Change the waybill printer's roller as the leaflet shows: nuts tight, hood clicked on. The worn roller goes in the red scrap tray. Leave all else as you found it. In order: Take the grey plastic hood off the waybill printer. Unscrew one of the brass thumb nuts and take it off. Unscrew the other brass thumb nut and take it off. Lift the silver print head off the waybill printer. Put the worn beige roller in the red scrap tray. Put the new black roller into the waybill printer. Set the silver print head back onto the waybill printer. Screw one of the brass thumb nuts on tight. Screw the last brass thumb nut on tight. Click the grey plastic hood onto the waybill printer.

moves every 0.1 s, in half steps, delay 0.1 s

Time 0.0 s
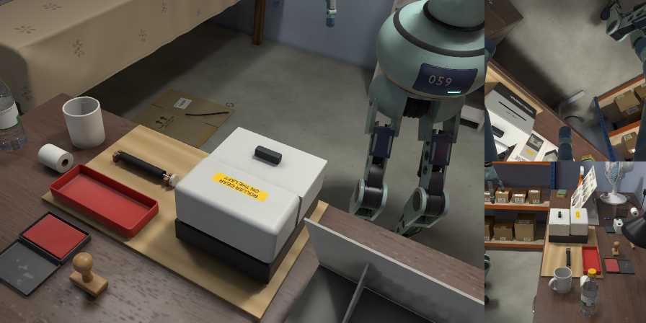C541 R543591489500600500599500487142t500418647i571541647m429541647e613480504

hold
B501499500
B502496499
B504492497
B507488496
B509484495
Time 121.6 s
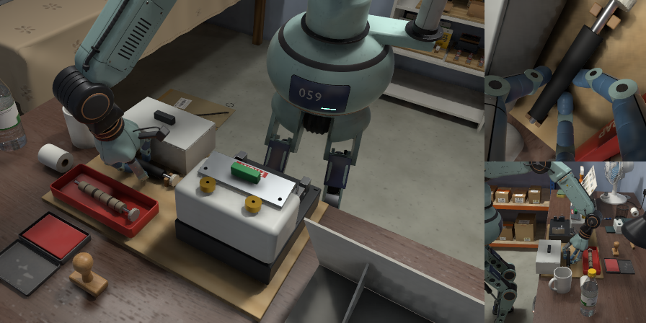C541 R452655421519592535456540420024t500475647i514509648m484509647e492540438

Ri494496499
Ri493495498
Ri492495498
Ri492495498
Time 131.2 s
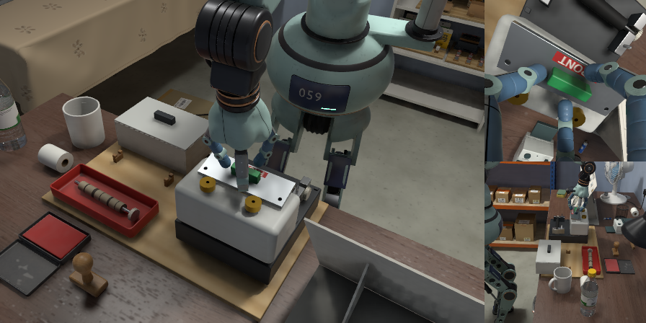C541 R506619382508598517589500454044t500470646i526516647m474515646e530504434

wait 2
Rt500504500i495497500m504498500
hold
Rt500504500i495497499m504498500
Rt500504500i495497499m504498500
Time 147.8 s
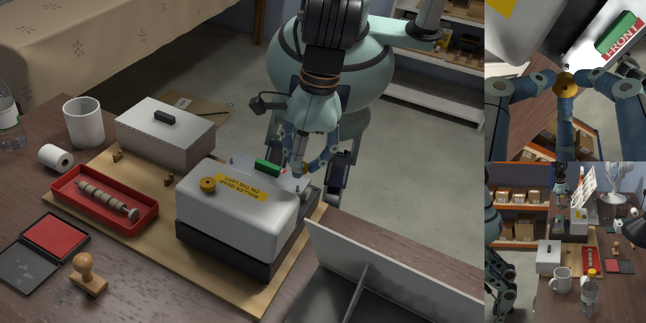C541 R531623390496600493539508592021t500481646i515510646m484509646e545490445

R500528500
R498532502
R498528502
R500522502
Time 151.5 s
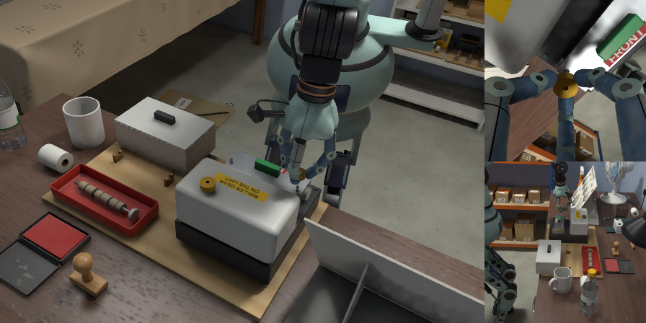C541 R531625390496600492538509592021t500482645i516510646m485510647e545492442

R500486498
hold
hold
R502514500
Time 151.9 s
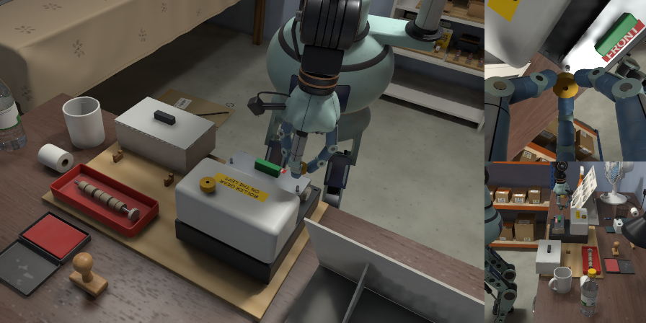C541 R531623390496600492539508592021t500482645i516510646m485510647e545490445

R502530498
R502534498
R502528498
R502522500t500511495i483491491m517491490
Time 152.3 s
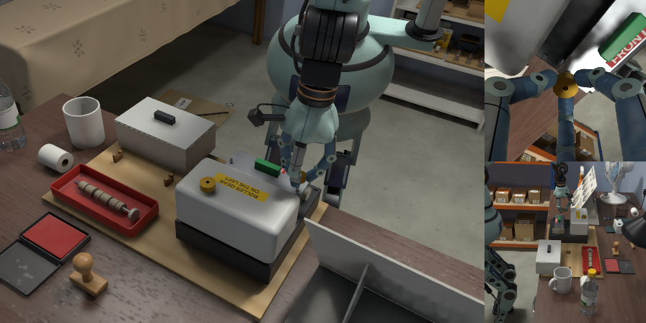C541 R531628389496600493539508592021t500482645i516510646m485510647e544493441

R500518500
R500516500
R500514500
hold
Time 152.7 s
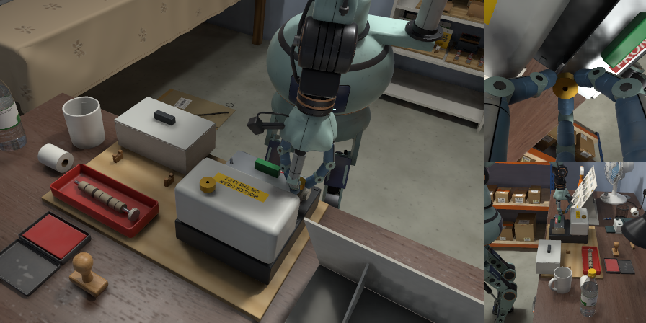C541 R531631389496600492539508592020t500482645i516510646m485509646e544495439

hold
R500498500i483492492m516492492
R500486500
R500472500
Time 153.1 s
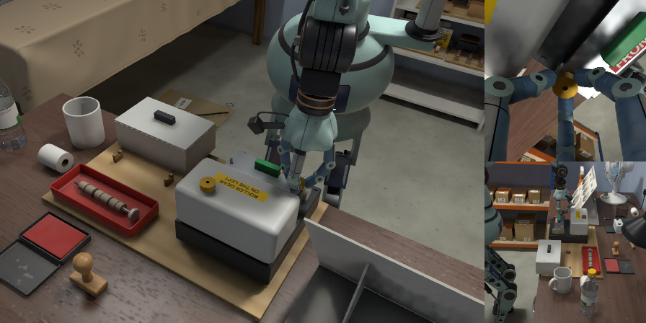C541 R531631389496600493539508592021t500482645i516510647m485509646e544495439

R500462500
R500464500
R500472500
R500486500
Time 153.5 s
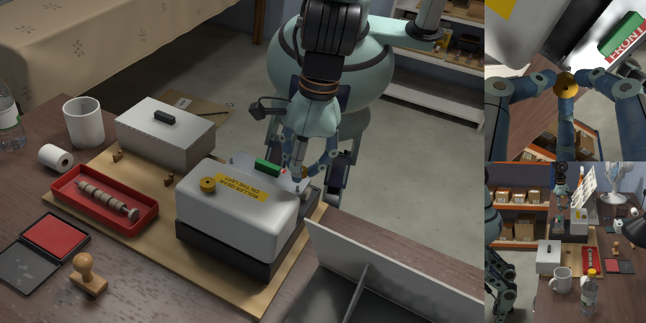C541 R531624389496600492538509592021t500482645i516510647m485510646e545491443

hold
hold
R500514500
R502528502
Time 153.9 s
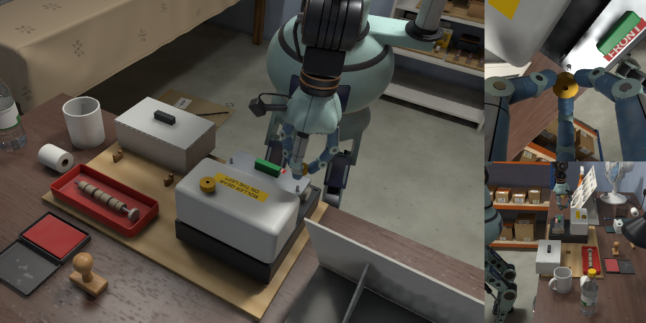C541 R531624389496600492539508592021t500482645i516510647m485510646e545491444

R502532502
R500530500
R500524502
R500518500
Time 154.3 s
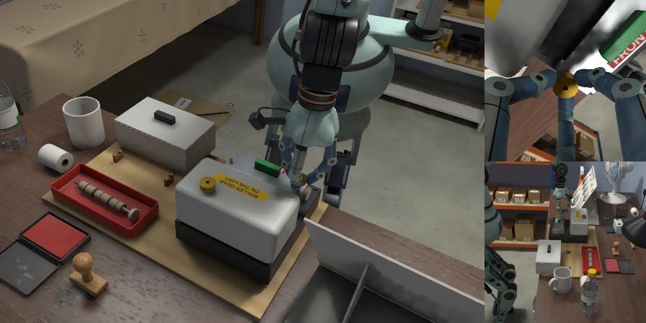C541 R531630390496600493539508592021t500482645i516510647m485510646e544494439

R500514500
R500512500
R500512500
hold
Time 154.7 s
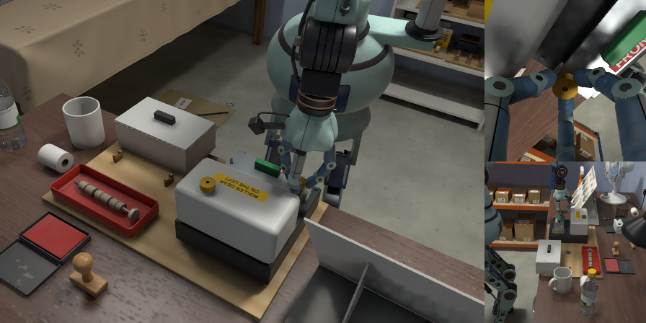C541 R532632390496600492539509592020t500482645i516510646m485509646e544495439

hold
R500498500
R500486500
R500472500
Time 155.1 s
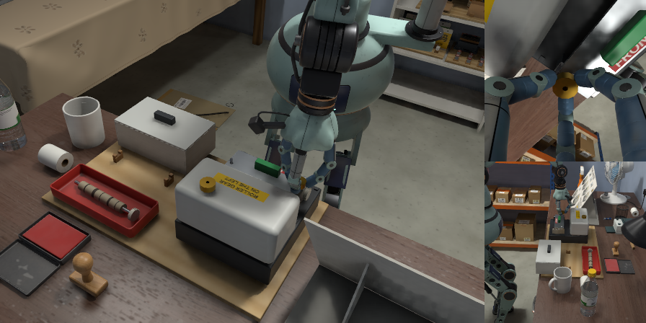C541 R532631390496600493539508592021t500482645i516510647m485510646e544495439

R500462502i482490490m516491491
R500464502
R500472500
R500486498
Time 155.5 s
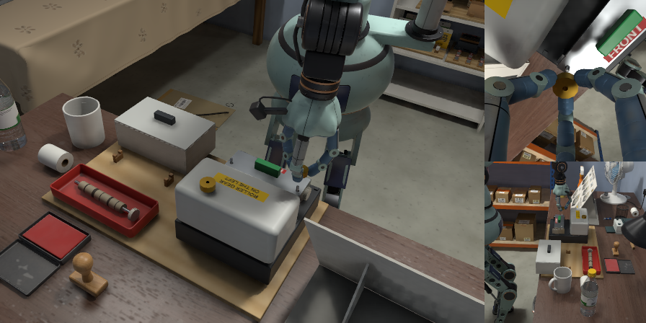C541 R532623390496600492538509592021t500482645i516510647m485509646e545491444

hold
hold
R498512502
R498524502
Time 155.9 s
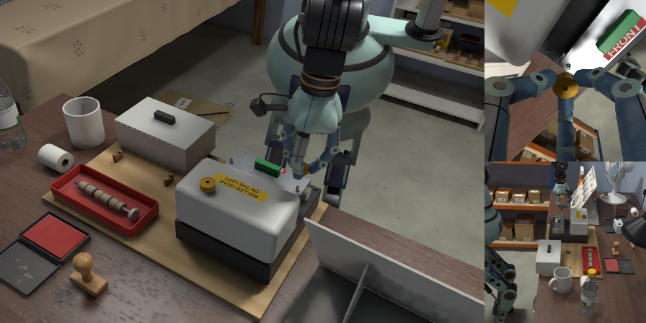C541 R531624390496600492538508592021t500482645i516510647m485509646e545491444

R500528502
R500526500
R500520500
R500518500
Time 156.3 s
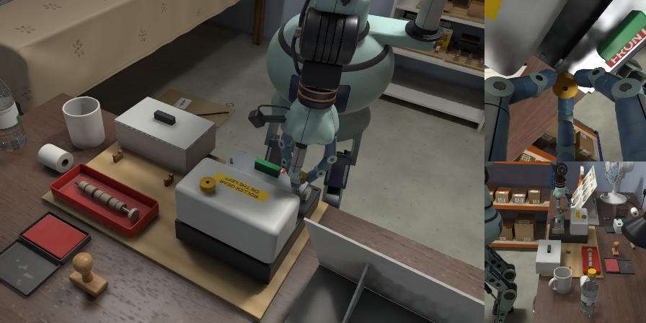C541 R531629390496600493539508592021t500482645i516510647m485509646e544493441

R500516500
R500512500
R500510500
R500512500
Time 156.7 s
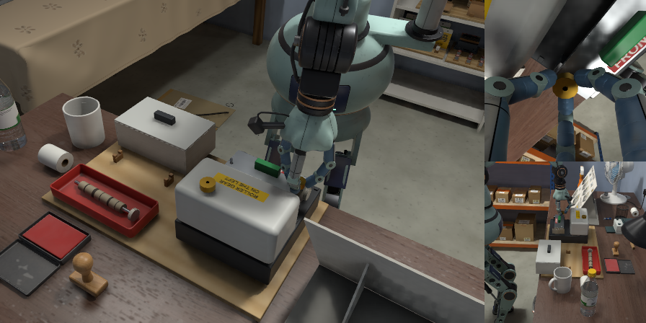C541 R531632390496600493539508592021t500482645i516510647m485509646e544495438

hold
hold
R498500500
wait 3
R498500500498504500500
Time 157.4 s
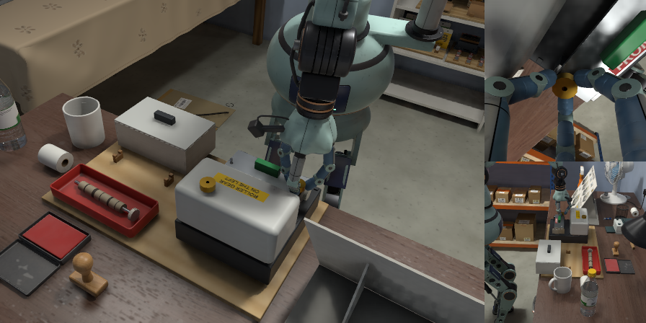C541 R531633390496600493538508592021t500481646i515510647m484509646e544496438

R498500500498528498500
R498500500498558496500
R498500500497588494500
R498500500495608491500
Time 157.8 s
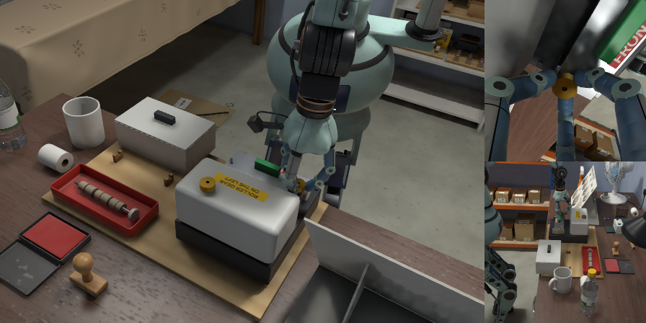C541 R531633390496600492564509576021t500481646i515510646m484509646e544496438

R498500500495616491500
R498500500495620491500
R500500500495620491500
R498500500495618491500
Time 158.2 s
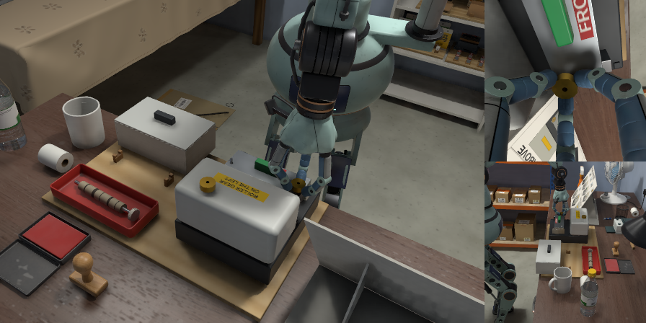C541 R531633390496600492600504500021t500482645i515510646m484510646e544496438

R498500500495618491500
R498500500495618491500
R500500500495618491500
R500500500495620491500
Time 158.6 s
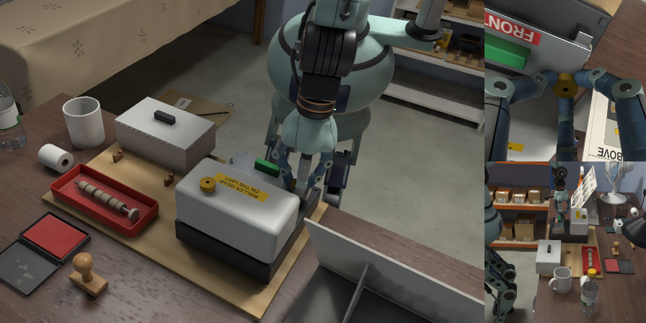C541 R531633390496600493572498431021t500482645i515510647m484510646e544496438

R498500500493616491500
R498500500493618491500
R498500500495616491500
R500500500495616491500t500509496m516489491
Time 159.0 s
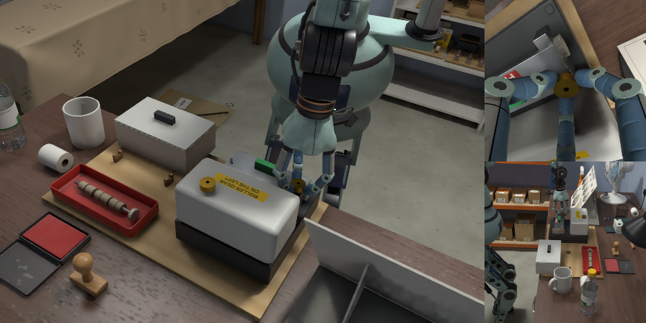C541 R531633390496600493481492402021t500482645i516510647m485510646e544496438

R500500500493618491500
R498500500493616491500
R498500500495616491500
R500500500495616491500
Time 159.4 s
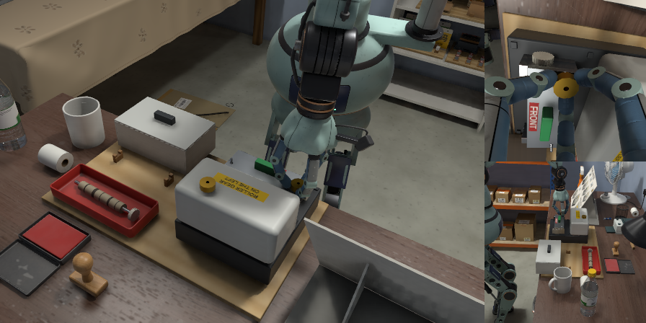C541 R531633390496600492412493454021t500482645i516509647m485510646e544496438

R500500500495616491500
R500500500493618491500
R500500500493618491500
R500500500495618491500t500511496m514490492
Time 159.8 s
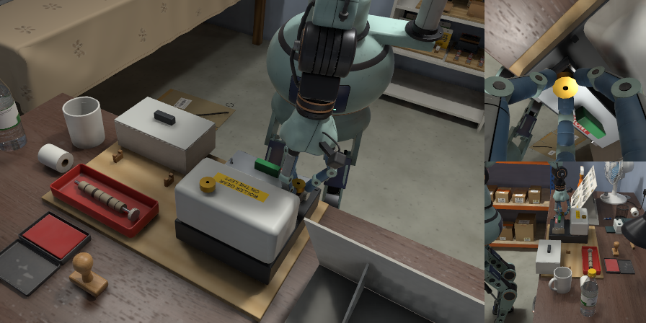C541 R531633390496600493404498528021t500481645i516509647m485509646e544496438

R498500500495618491500i481492489
R498500498495614493500
R500502498495598493500
R500502500495576494500
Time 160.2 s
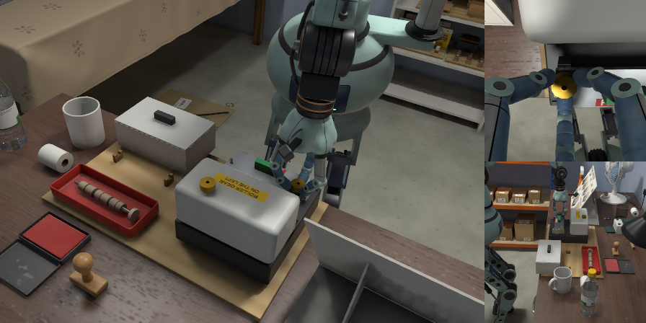C541 R531633390496600492460505591021t500481646i515509646m484508646e544496438

R500500500498542496500
R500500498500514500500t500512494i484491491m516492492
hold
R500500500500500500500
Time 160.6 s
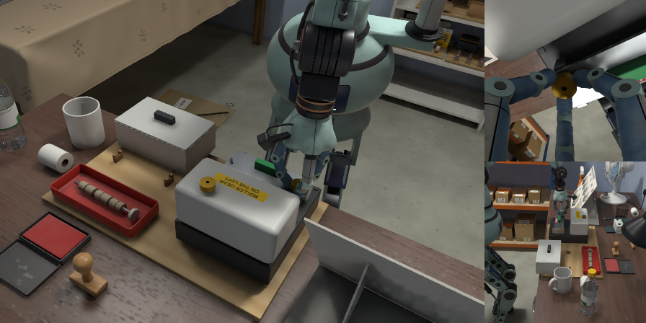C541 R531633390496600492495508600021t500481646i515510646m484508646e544496438

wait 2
Rt500509496i487493493m512494494
Rt500503499i496497498m504498498
Rt500499500i501501500m499500500
Rt500497500i503502500m497501500
Rm498501500
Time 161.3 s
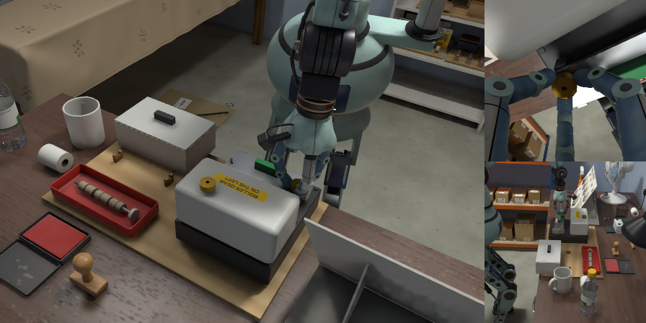C541 R531633390496600492495507600023t500480646i516510647m483509646e544496438

hold
R500500500500496500500t500501500
R500496500502470502500t500500501i502500500m499501500
R500490500503440506500t500499500
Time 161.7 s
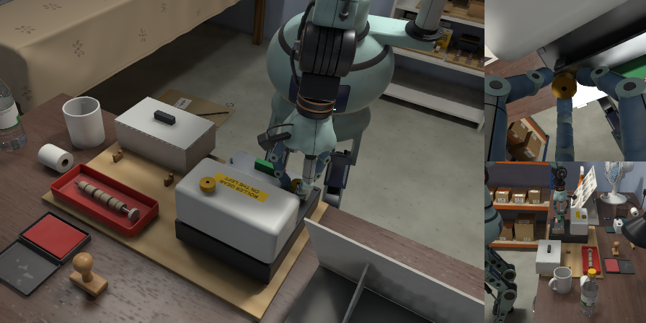C541 R531633390496600492494508600027t500478646i518512647m481510646e544496438

R500488500503412508500t500499500m499501500
R500490500505394507500
R500496500505386509500
R500498498505380509500
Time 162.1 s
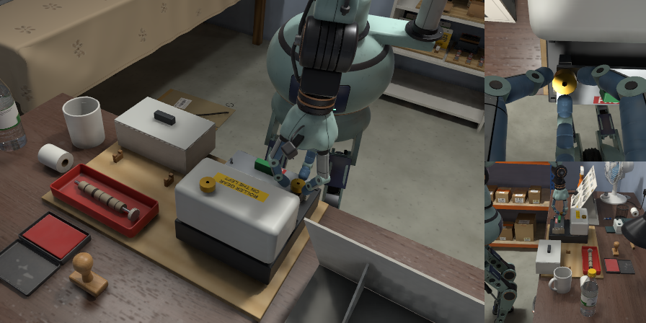C541 R531631390496600493430502571030t500477646i520511647m480511646e544495439

R500500500505382509500
R500500500505382509500
R500500500505382509500
R500500498505382509500
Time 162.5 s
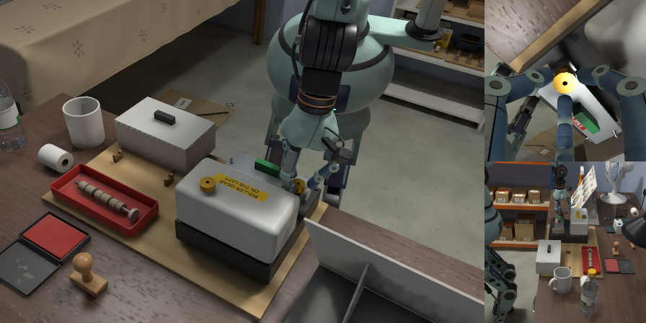C541 R531631390496600493401495490030t500477646i520511647m480511646e544495439

R500500500505382509500
R500500500505382509500
R500500500505384509500
R500500500505384509500
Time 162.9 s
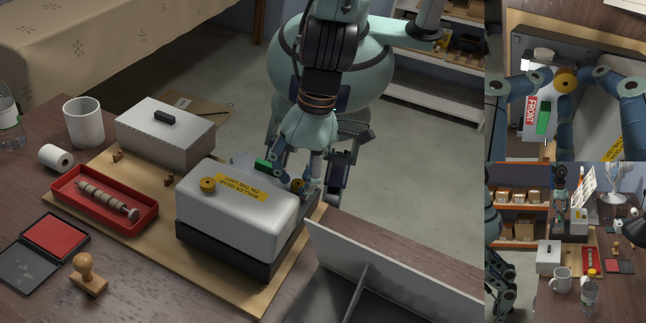C541 R531631390496600492437491423030t500477646i520511647m480511646e544495439

R500500500505382509500
R500500500505382509500
R500500500505384509500
R500500500505382509500
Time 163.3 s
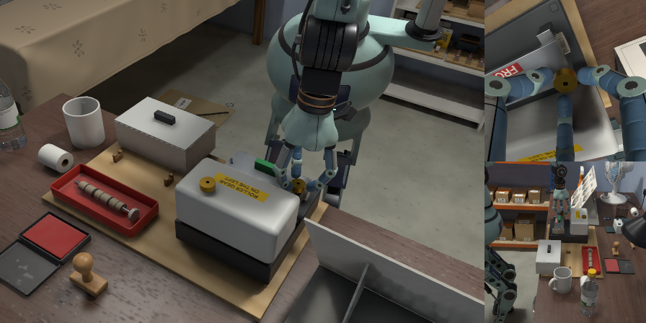C541 R531631390496600492520493402030t500477646i520511647m480511646e544495439

R500500500505384509500
R500500500505382509500m500501500
R500500500505382509500
R500500500505382511500
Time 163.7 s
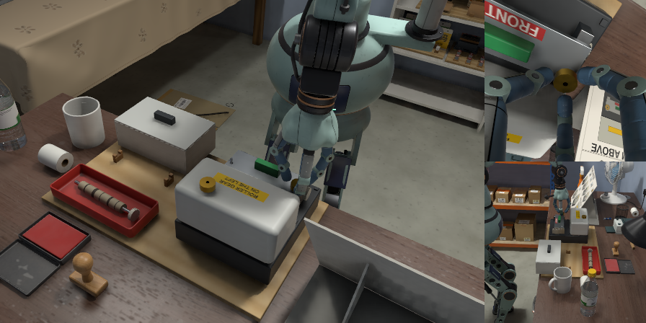C541 R531631390496600492589500454030t500477646i520511647m480511646e544495439

R500500500505382511500
R502500500505384509500
R500504500505384509500
R500506500505386509500
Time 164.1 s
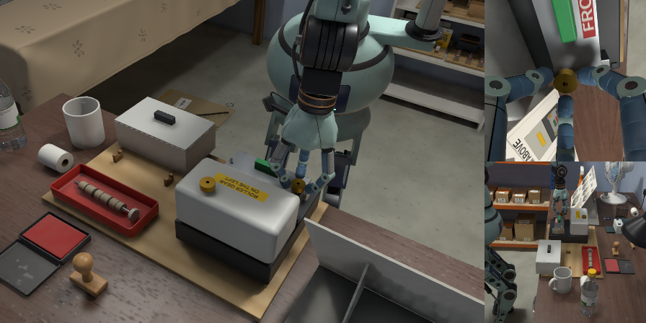C541 R532631390496600493592507540030t500477646i520511647m480512646e544495439

R500508500505402507500
R500508500503422506500
R500506500500456504500
hold
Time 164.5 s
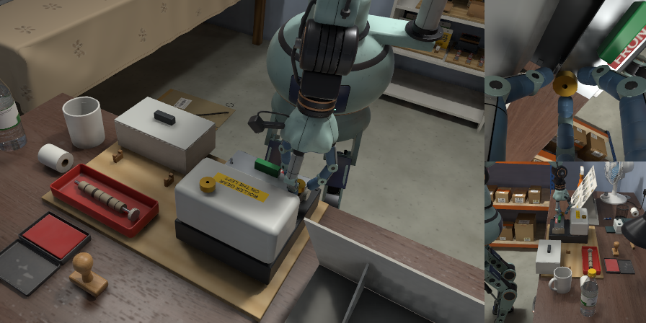C541 R531633390496600492538509592030t500477646i520511647m480512646e544496438

hold
hold
Rt500505500i496498500m504497500
hold
Rt500505500i496497500
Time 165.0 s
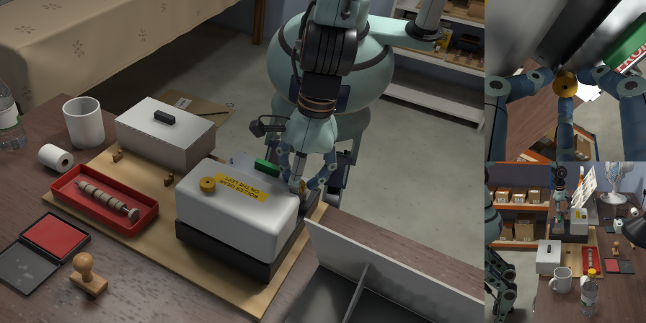C541 R532633390496600492536509593026t500479647i518511647m482511646e544496438

Rt500501500i499499500m501500500
Rt500505498i493496497m506496497
R500500500t500510495i487492493m512493493
Rt500514493i483490490m516490491
Rm516491492
R500498500500514498500
R500498500500544496500i485490492m515492492
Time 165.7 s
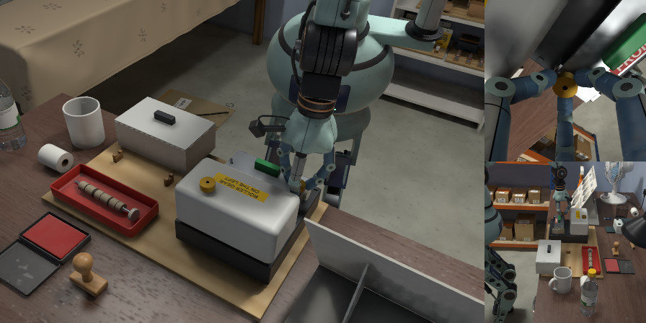C541 R531633390496600492536509593021t500482646i516510646m484509646e544496438

R500500500497574494500
R500500500495598493500
R500498500495612491500
R500500500495616491500i484492491m514490492
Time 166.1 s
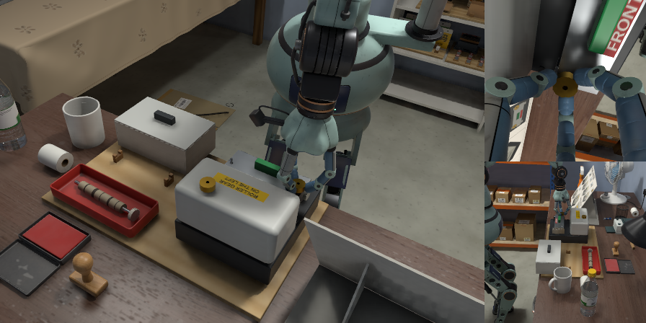C541 R532633390496600492577508563021t500482646i517509646m485510646e544496438

R500500500495618491500
R500498502495618491500
R500500500495618491500
R500500500495616491500
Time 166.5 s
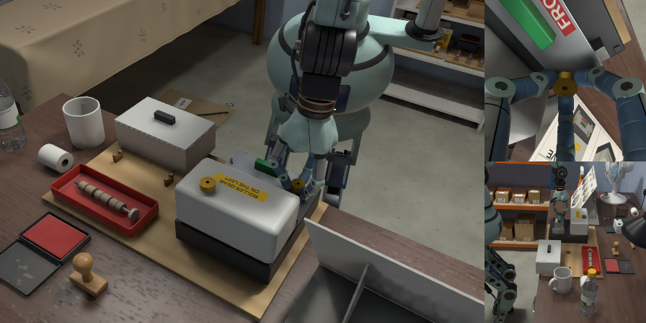C541 R531633390496600493598503480021t500482646i516509646m484510646e544496438

R500498500495618491500
R500500500493618491500
R502500500493618491500i484492492m515489491
R502498500495618489500
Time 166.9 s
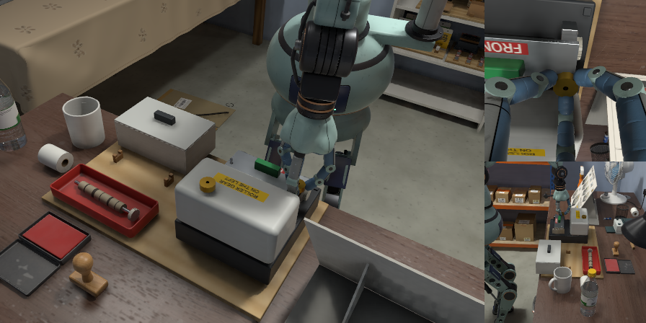C541 R531633390495600492538495407021t500482646i516509646m484510646e544496438

R500500500495618489500
R500500500495620491500
R500500500495616491500
R500500498493618491500
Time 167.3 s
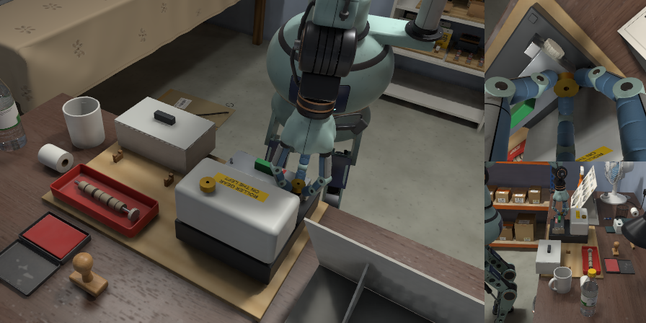C541 R532633390496600493462492408021t500483646i516510646m484510646e544496438

R500500498493618491500t500511496i483492491m515488491
R500500500495616491500
R500500500495620491500
R500500500495618491500
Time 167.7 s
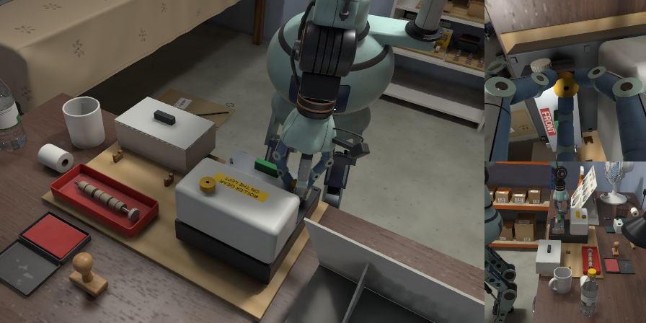C541 R532633390496600493404494472021t500482646i516510646m484510646e544496438

R500500500495616491500
R500500500495616493500
R500500500495616493500
R500500500495618491500
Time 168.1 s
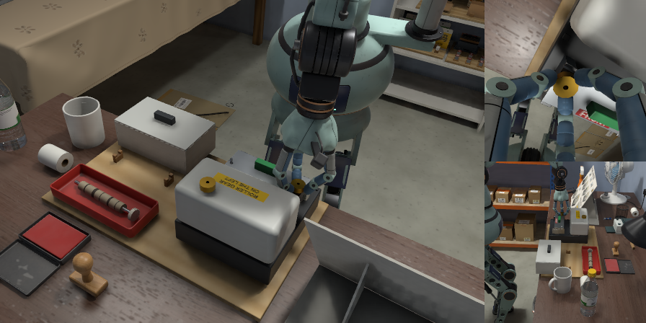C541 R532633390496600493424501565021t500482646i516510646m485509646e544496438

R500500500495608491500
R500500500495588494500
R500500500498560496500
hold
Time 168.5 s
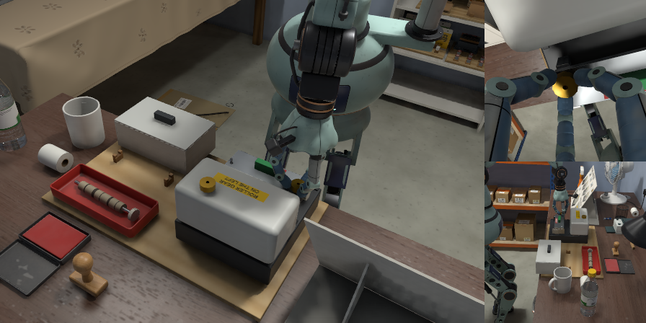C541 R532633390496600492487507599021t500482647i516509646m484509646e544496438

R500500500500506500500t500510495i486494493m511491493
Rt500508496i488496495m509492495
hold
Rt500509496
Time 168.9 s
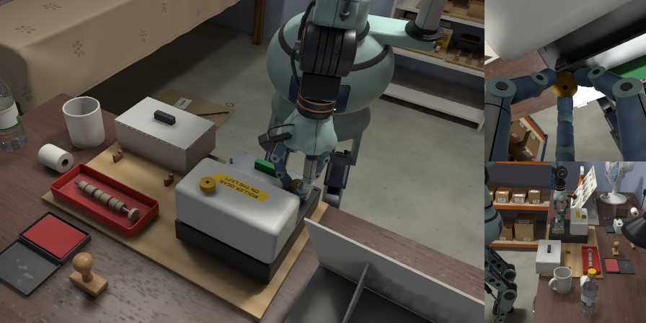C541 R532633390496600493494507600021t500481647i516509646m484509646e544496438

Rt500505498i494498497m505496497
Rt500501500i500499500m501500500
Rt500498500i502501500m498501500
Rt500497500i503502500m497501500
hold
Rt500498500
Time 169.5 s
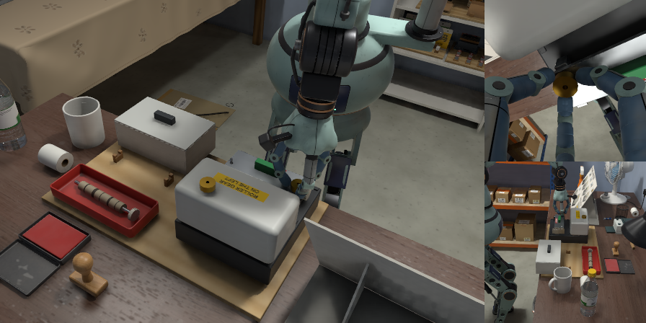C541 R532633390496600493493507600027t500478647i519511647m482510646e544496438

Rm499501500
hold
R500498500500484502500
R500494500500456504500
R500492500503426506500
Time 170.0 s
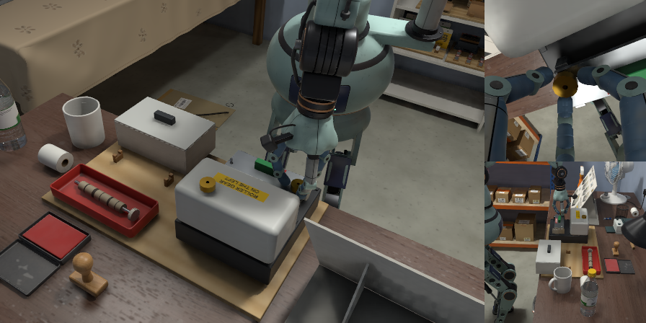C541 R532633390496600492478507597030t500477647i520512647m480511646e544496438

R500492500505400507500
R500494500505388509500
R500496500505382509500
R500498500505382509500
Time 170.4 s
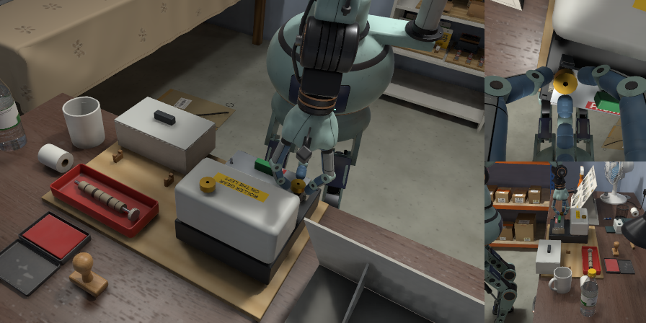C541 R532631390496600493414500551030t500477647i520512647m480511646e544495439

R498500498505384509500
R500500500505382509500
R500500500505382509500
R500500500505382509500
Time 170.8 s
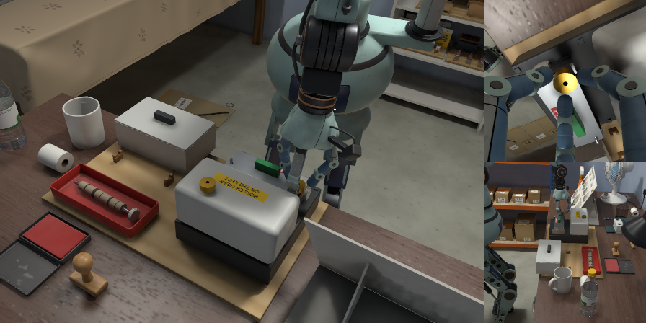C541 R532631390496600492403494477029t500477647i519512646m480511646e544495439

R500500500505384509500
R500500500505382509500
R500500498505384509500
R500500498505382509500
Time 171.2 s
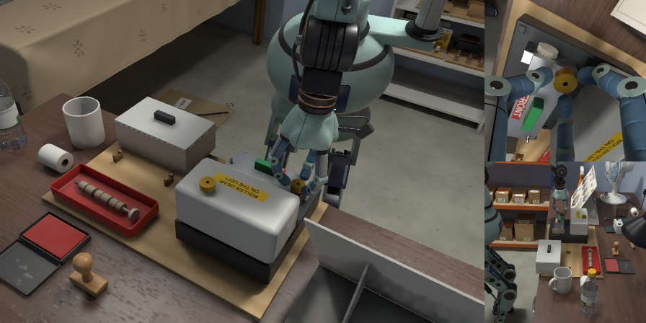C541 R532631390496600492457491410030t500477647i520512646m480511646e544495439

R500500500505384509500
R500500500505382509500
R500500500505382509500
R500500500505384509500
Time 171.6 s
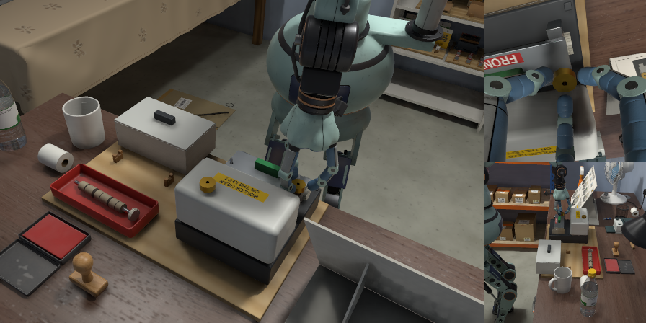C541 R532631390496600492542494409029t500477647i520512646m481511646e544495439

R500500500505382511500m499501501
R500500500505380511500
R500500500505382509500
R500500500505382509500
